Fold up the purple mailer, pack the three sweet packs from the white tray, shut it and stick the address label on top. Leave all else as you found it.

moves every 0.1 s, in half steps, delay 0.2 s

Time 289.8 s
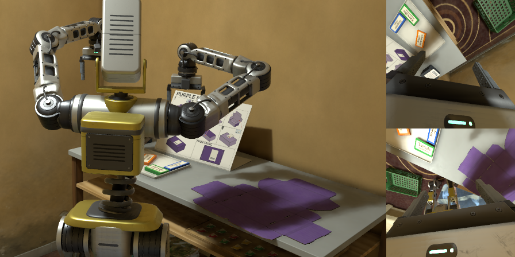C516 R501617712500600500599500488110e560575667 L413601763500600500401500512110e377560706

L502498498 B499500420
R500500500 B499500419
B499500420
B500500421
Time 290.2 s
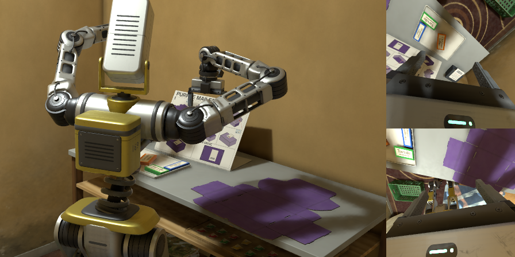C516 R519617695500600500593500464110e566575637 L447601766500600500407500536110e398560720

B500500422
B499500425
B499500429
B499500433
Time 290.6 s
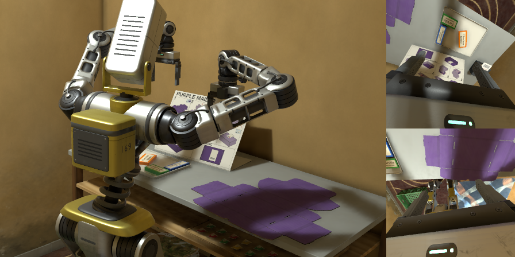C516 R534617675500600500582500442110e565575607 L481601761500600500418500558110e422560728

B500500438
B500500444
L498500502 B499500450
B499500456
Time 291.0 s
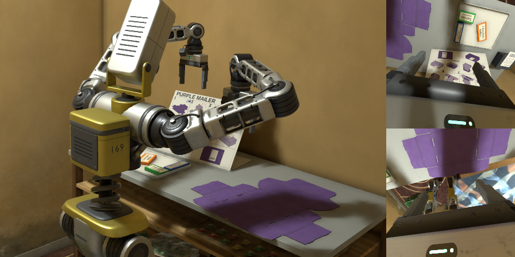C516 R541617656500600500568500427110e559575584 L507601751500600500432500573110e442560731

B500500463
R500500502 B500500471
L500502502 B500500479
B500500487
